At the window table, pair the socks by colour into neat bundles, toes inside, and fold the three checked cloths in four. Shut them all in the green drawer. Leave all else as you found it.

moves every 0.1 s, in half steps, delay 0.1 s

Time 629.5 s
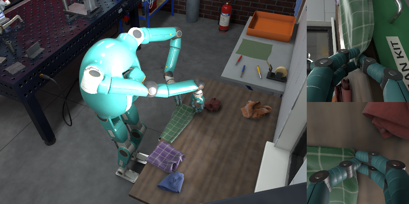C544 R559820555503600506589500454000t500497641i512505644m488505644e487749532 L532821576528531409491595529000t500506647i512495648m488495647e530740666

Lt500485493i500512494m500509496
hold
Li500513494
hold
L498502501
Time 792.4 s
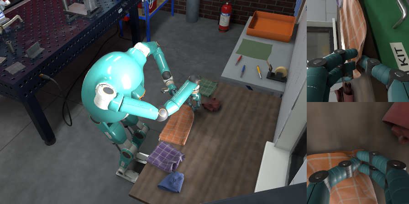C544 R555820560504600499589496455000t500496642i512506645m488507645e500778511 L529821573528531409490595529000t500507642i512493644m488493644e491784694

Lt500501501i500499501m500499501
Lt500496499i500503499m500504499
Li500505498
Lt500493497i500506498m500506498
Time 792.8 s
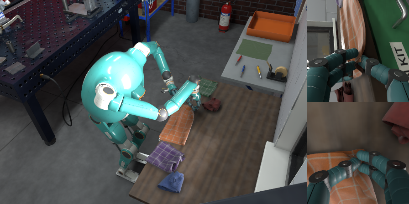C544 R555820560504600499589496455000t500496642i512506645m488507645e500778511 L530821573528531409490595529000t500507643i512493645m488493645e491784695

hold
L500502500t500490496i500508497m500508497
Lt500483491i500514494m500514494
L500502500t500482490i500514493m500514493
Li500515493m500515493
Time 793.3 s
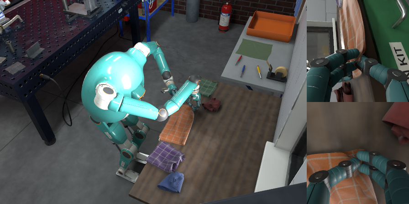C544 R555820560504600499589496455000t500496642i512506645m488507645e500778511 L530821573528531409490595529000t500505643i512495645m488494645e491784694

hold
hold
R503492496503500501500 L503492496503504496500t500482490
R505482491506498499500 L505482491508510494500
R507474483512496497500 L507472483511516490500
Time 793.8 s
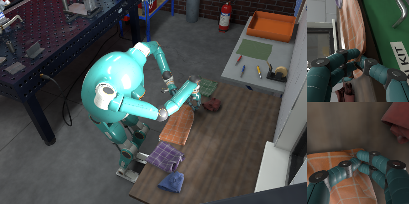C544 R555819560503600500589497455000t500496642i512506645m488507645e500778511 L530820572527532409492595531000t500505643i512495645m488494645e492783694

R508468480516496497500 L508464480514520489500
R508464480516496497500e498494463 L508462480516520488500
R508462480516498497500e500486458 L508460480514518489500
R507462479515498495500e499482456 L508460480513516489500
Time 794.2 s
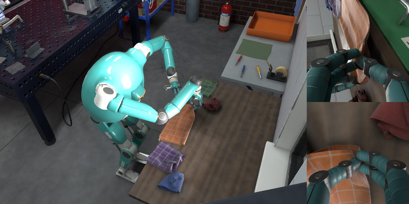C544 R557812556506599512591499458000t500496642i512506645m488507645e500777504 L532812568517540410505591541000t500505643i512495645m488494645e508771692

R506462480513498494500e498486463 L508462480510512489500e540464481
R504472485509500496500e498492477 L509472482508506489500e503528492
R500482491505500497500 L506482488506504495500e472578498
R501486493504500498500 L501484493505506496500e454608491
